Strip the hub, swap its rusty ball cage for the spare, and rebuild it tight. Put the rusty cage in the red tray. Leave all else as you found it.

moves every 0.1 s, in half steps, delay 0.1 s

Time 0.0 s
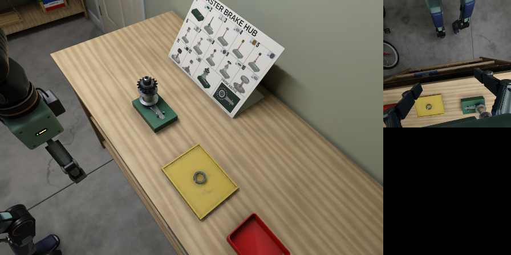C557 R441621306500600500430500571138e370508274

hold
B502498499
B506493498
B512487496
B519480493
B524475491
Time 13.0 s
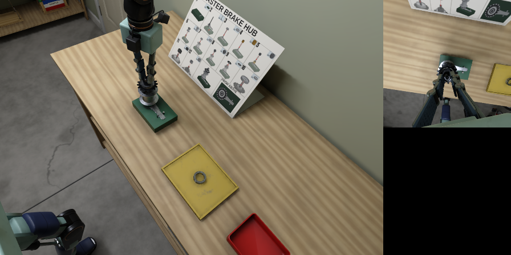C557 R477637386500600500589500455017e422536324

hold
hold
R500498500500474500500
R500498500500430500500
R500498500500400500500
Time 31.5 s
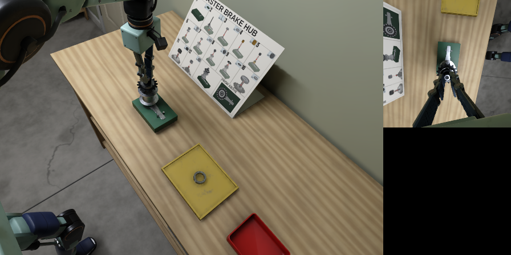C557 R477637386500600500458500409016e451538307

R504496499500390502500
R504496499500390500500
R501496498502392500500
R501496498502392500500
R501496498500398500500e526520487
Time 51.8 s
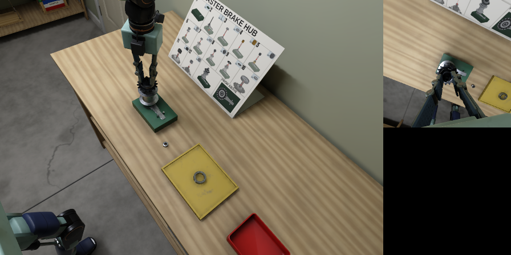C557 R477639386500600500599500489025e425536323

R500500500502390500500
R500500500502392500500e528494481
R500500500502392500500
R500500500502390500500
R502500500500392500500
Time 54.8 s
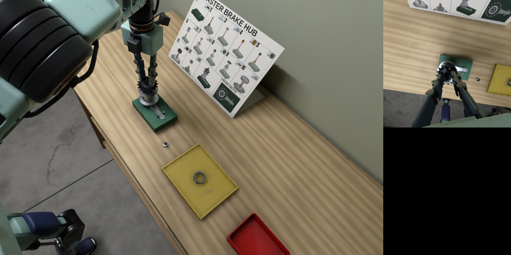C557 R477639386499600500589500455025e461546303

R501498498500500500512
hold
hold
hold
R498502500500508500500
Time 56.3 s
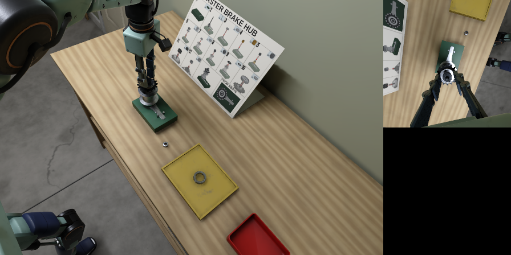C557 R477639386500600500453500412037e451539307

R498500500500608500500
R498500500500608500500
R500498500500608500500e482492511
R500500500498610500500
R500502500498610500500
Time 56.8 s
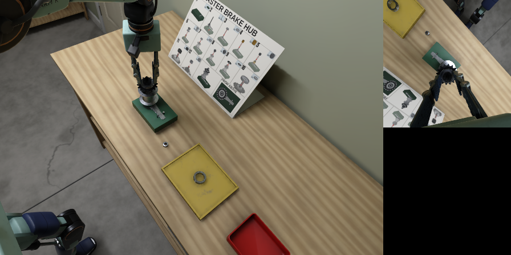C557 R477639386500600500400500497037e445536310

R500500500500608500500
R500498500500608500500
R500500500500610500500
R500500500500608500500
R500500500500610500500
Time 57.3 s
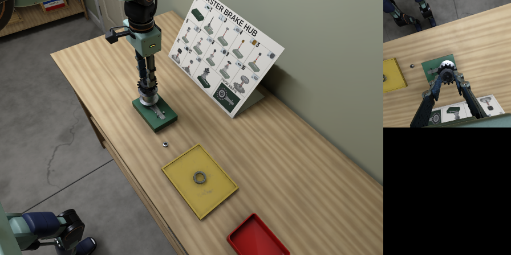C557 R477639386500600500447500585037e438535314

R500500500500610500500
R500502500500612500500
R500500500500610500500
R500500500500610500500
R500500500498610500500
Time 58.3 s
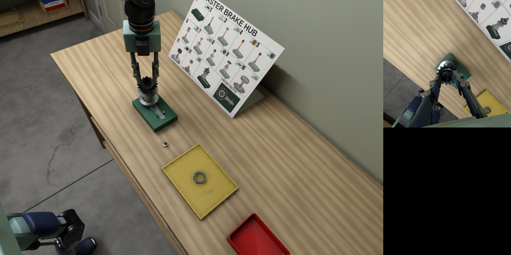C557 R477639386500600501600500502037e426536323

R500500500500562500500
R500500500500522500500
hold
R500500500500498500463
hold
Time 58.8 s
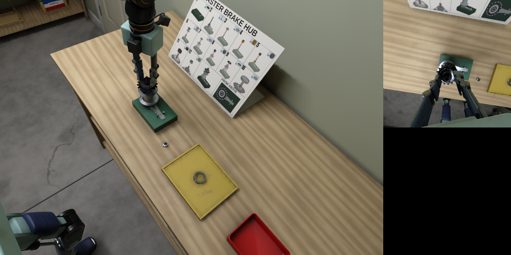C557 R477639386500600500589501455037e423537325

hold
hold
hold
hold
R500500500500492500500
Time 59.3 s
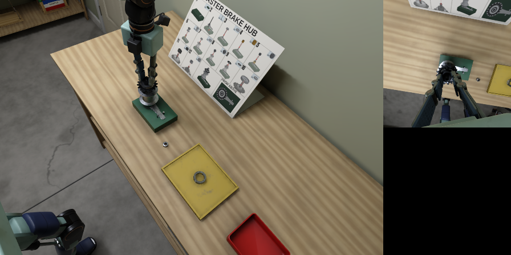C557 R477639386500600500590501456025e423537325

R500500500500454498500
R500500500500414498500
R500500500502394500500
R500500500502392500500e530494480
R500500500502390500500
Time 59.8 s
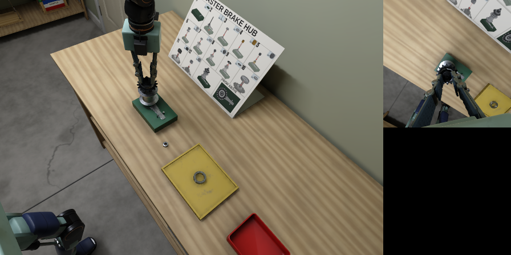C557 R477639386500600500600500509025e426536322

R500500500500390500500
R500500500500390500500
R500500500502390500500
R500500500502388500500
R500500500500390500500
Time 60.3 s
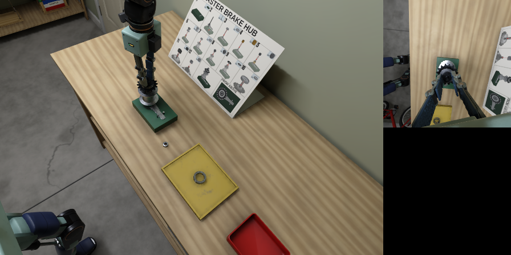C557 R477639386500600500542500591025e432535318

R502500500500392502500
R502500500500390502500
R500500500502388500500
R500498498502392500500
R501498498500392500500
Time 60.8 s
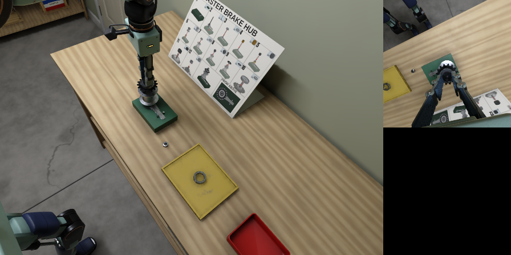C557 R477639386500600500442501581025e439535314

R502498500500390502500
R501498498500392502500
R501498498502392500500
R501498498500392500500
R501498498500388500500
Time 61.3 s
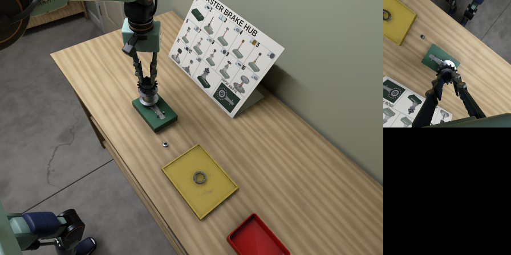C557 R477639386500600500400500492025e445536310

R501498498500390500500e531510482
R503498497500390500500
R503498497500390500500
R503498497500388500500
R503498497502390500500
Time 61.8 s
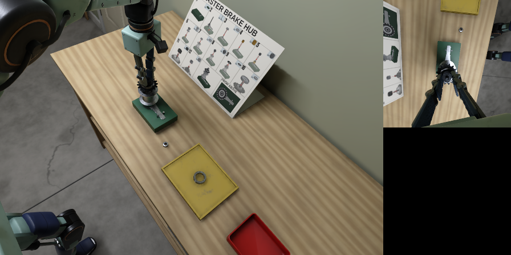C557 R477639386500600500458500409025e452539307

R503498497502388500500
R504498499502390500500
R504498499500392500500
R504498499502390500500
R503498497502400500500
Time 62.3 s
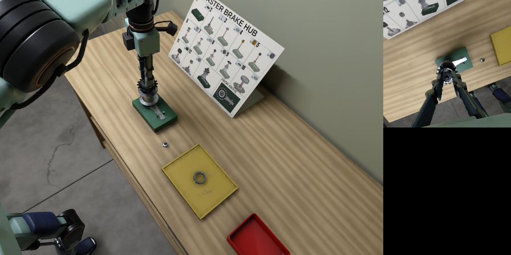C557 R477639386499600500558500419025e459544304

R501498498500436498500
hold
R503498497500498500500
hold
hold
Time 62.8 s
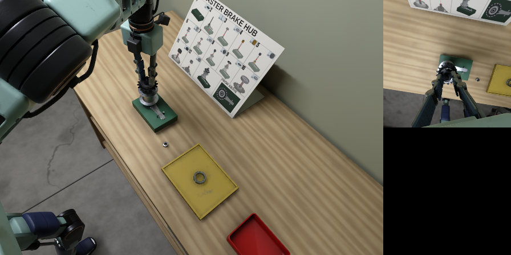C557 R477639386499600500590501456025e461546302

R501498498500502498512
hold
hold
hold
R499502502500508500500
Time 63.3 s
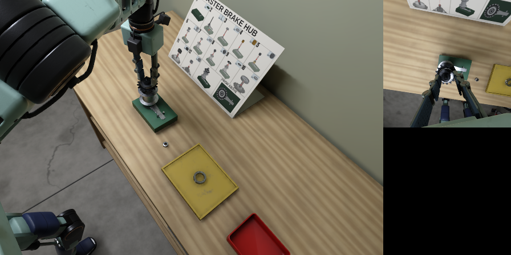C557 R477638386500600500589500455037e461545302

R498500500500546500500e497498503
R500500500500588500500
R500500500500606502500
R500500500500608500500
R500500500500610500500
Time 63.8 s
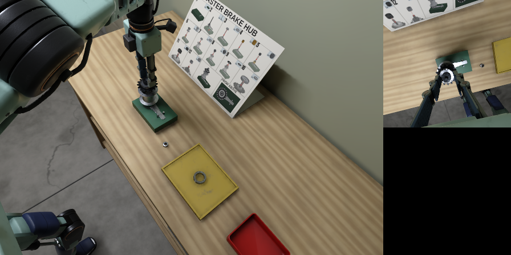C557 R477639386500600500552500415037e459543303

R498500500500612500500
R498500500500612500500
R500500500498608500500
R500500500500608502500
R500500500500610500500
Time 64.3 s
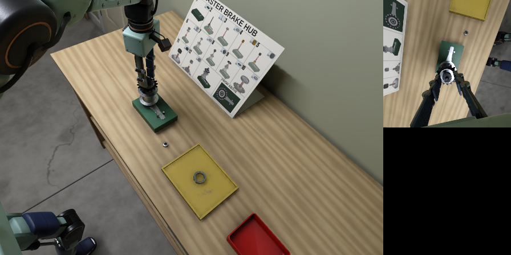C557 R477639386500600500452500412037e452539307

R500498500500610500500
R499500502500608500500
R500500500498610500500
R500500500498610500500
R500500500500610500500
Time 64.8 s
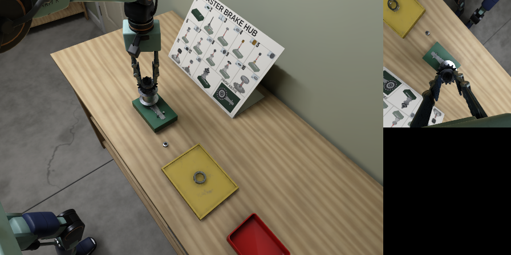C557 R477639386500600500400500497037e445536311

R500500500500608500500
R500500500500612500500
R500500500500608500500e484496510
R500500500500610500500
R500500500500608500500
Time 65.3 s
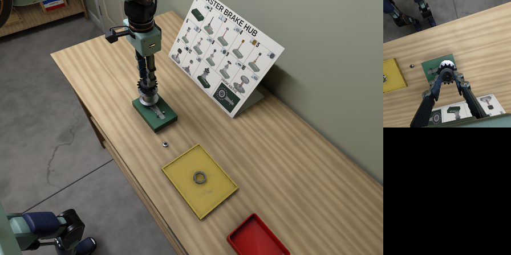C557 R477639386500600500448500586037e439535314

R498500500500608500500
R498500500500610502500
R500502500500610502500
R502502500498608500500
R500500500498610500500
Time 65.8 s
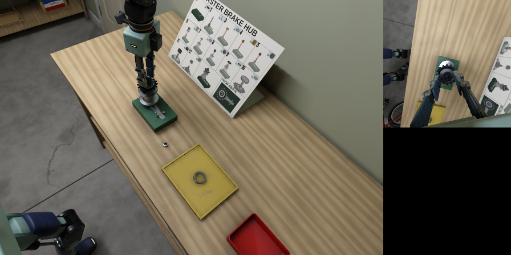C557 R477639386500600501547500588037e432534318

R498500500498610500500
R500500498500610500500
R500500500500610500500
R500500500498608500500
R500500500498600500500
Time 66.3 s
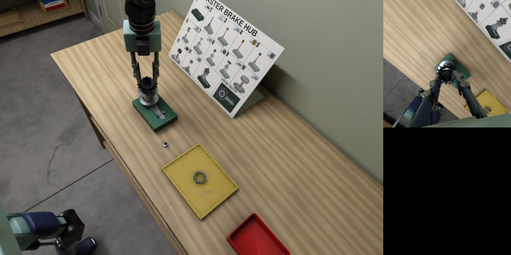C557 R477639386500600501600500502037e426535322

R500500500500566500500
hold
hold
R500502500498500500463
hold
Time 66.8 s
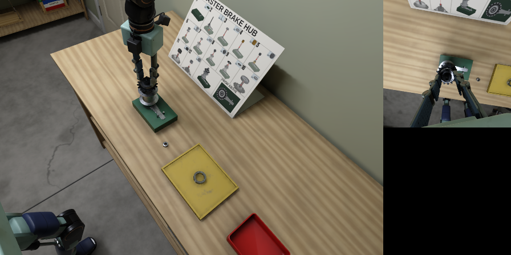C557 R477639386500600501589501455037e423536324

hold
hold
hold
hold
R500498500502492500500
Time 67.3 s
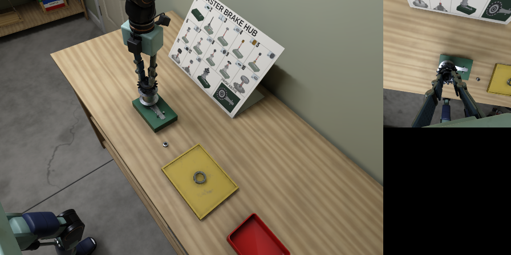C557 R477639386499600500589501455025e423537325

R500498500501452498500
R500498500501412498500
R500498500500394500500
R500498500500392500500
R500498500502388500500
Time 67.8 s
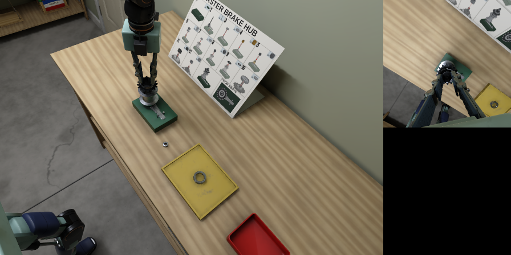C557 R477639386500600500600500508025e426535322

R500498500502390500500
R500498500500392500500
R500498500500392500500
R500498500502390500500
R500498500502390500500
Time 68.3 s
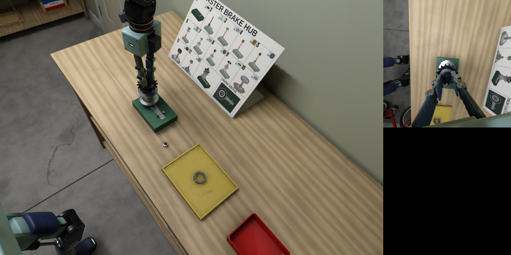C557 R477639386500600499542500591025e432535319

R500498500500390502500e530502480
R502498500500392502500
R500496500502388501500
R500496498502388500500
R501496498502390500500
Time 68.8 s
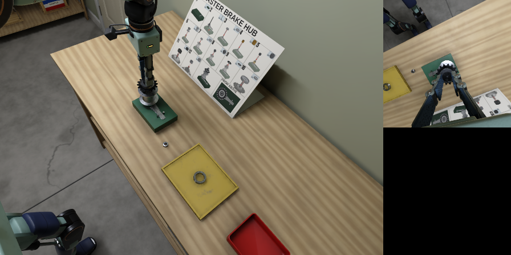C557 R477639386500600500442500582025e439535314

R502496500500392500500
R502496500500394500500
R501496498500390500500
R501496498502390500500
R501496498500390500500
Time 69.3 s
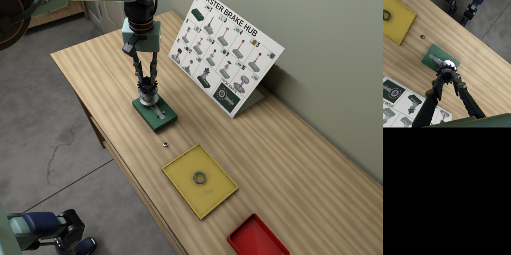C557 R477639386500600500400500491025e445536311

R501496498500390500500
R501496498500388500500
R501496498500390500500e529514482
R503496497502390500500
R503496497502390500500
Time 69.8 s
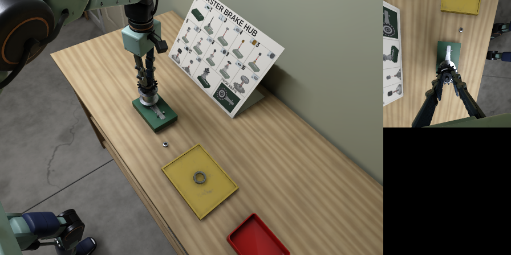C557 R477639386500600500458500409025e452539307

R501496498500392498500
R501496498500390498500
R503496497500388500500
R503496497500392500500
R503496497500398500500
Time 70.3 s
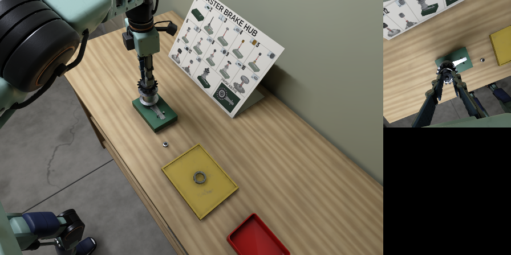C557 R477639386500600500557500418025e459543304

R501496498502436500500
R501496498502476500500
hold
hold
R501496498500502498512
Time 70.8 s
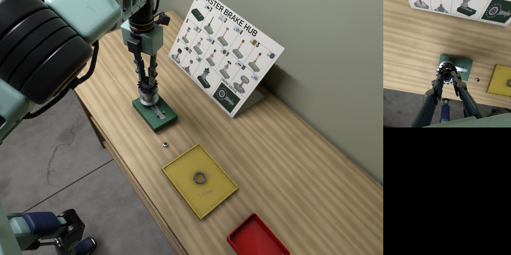C557 R477639386499600501590501456025e462546302

hold
hold
hold
R498502500499508502500
R498502500500546502500
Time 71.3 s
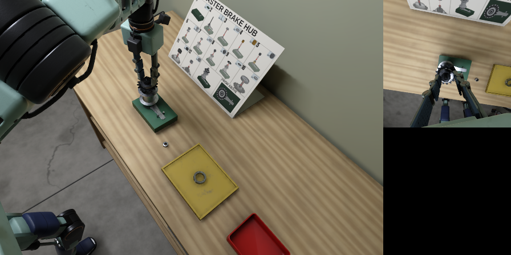C557 R477638386500600501589500455037e461545302

R498502500500588500500
R498500500500606500500e482486509
R500498502500612500500
R500500500498610500500
R500498500498610500500
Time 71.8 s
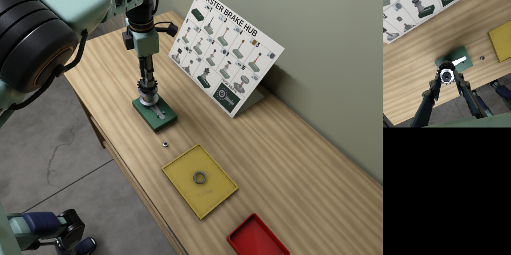C557 R477639386500600501534501406037e457542304

R498500500500610500500
R500500500500608500500
R500500498500608500500
R500500500500610500500
R500500500500610500500
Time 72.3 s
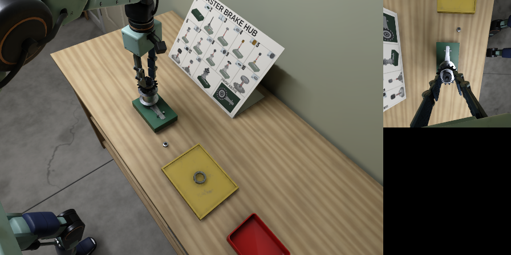C557 R477638386500600500435500424037e450538307

R500500500500610500500
R500500500500608500500
R498500500498610500500
R500500500499610502500
R500500500500610500500
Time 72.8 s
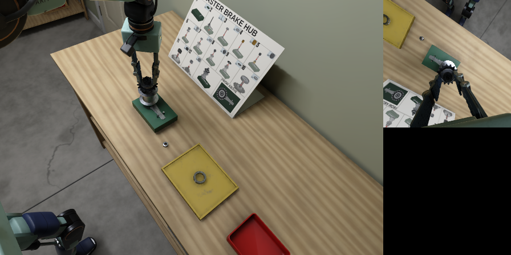C557 R477638386500600500402500518037e443536311

R500500500500610500500e482494511
R498500500500610500500
R500500500500608500500
R500500500500610500500
R500500500498610500500
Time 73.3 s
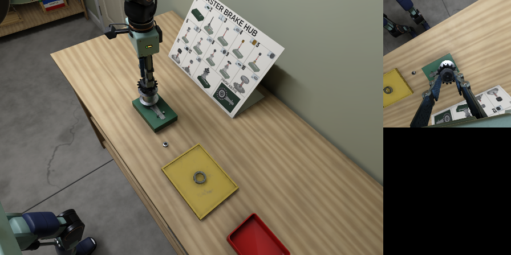C557 R477638386500600500466500594037e437534315

R500502500498610500500
R500502500500610500500
R500500500500608500500
R500498500500610500500
R500500500500608500500
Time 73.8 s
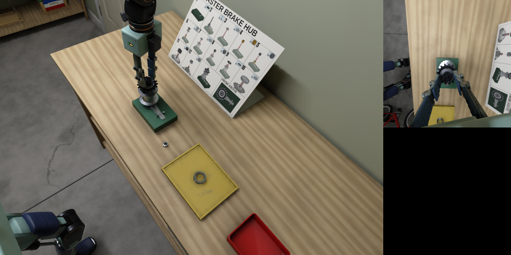C557 R477638386500600500565500576037e431535319

R498502500498610500500
R500502500498610500500
R500500502500608500500
R500500500500600500500
R500500500500562500500
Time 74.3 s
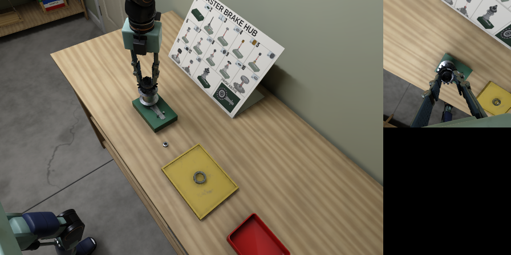C557 R477638386500600500598500482037e424536323

R500500500500520500500
hold
R500500500500500500463
hold
hold
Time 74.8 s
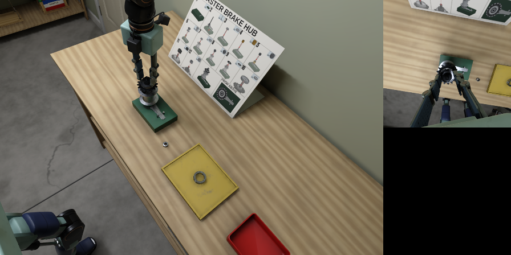C557 R477638386500600501589501455036e423536324

hold
hold
hold
R500500500500492500500
R500500500500458500500
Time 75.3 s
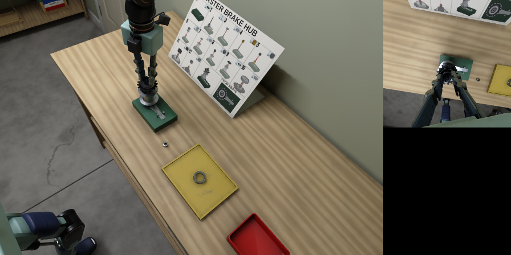C557 R477638386500600501589501455025e423536324

R500500500500420498500
R500500498500404498500
R500500498500400500500
R500500500500402500500
R500500500502402500500
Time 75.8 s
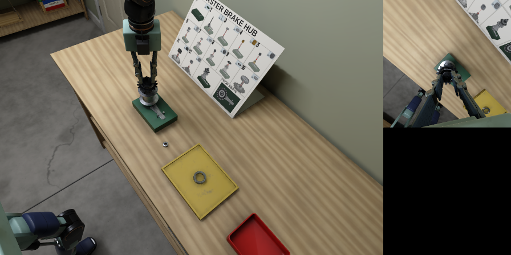C557 R477638386500600500597500523025e427535322

R500498500502398500500e528496481
R502498500502402500500
R502498500500400500500
R502498500500400500500
R502498500502402500500
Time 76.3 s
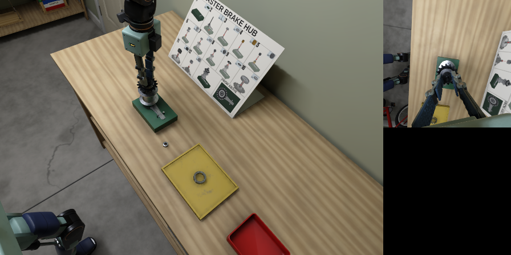C557 R477638386500600500537500593025e433535318

R501498498502402500500
R501498498502400500500
R502498500502400500500
R502498500500400500500
R500498500500406500500
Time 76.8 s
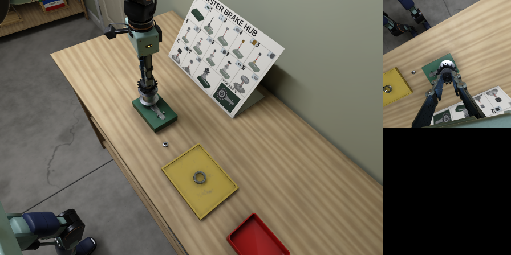C557 R477638386500600500447500584025e438535314

R500496500500444500500
R500492498500480500500
R500492500
hold
hold
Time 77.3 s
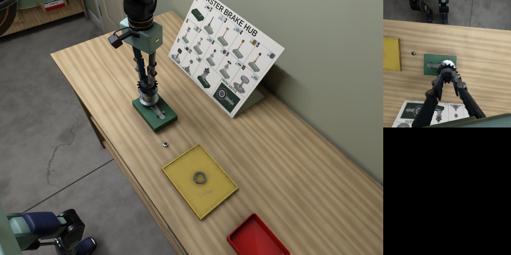C557 R477637386500600500415500552025e441535312

hold
R500474500
R497448497500502500500
R479448483500506500500
R457466470500510500500
